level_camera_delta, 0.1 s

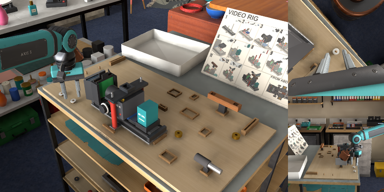R -281 613 906, 0 100 0, -97 0 -26, 37. Base. Camera 665, -1 57 82, 100 1 0

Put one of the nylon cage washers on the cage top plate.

R500516501499500501500 B500500500
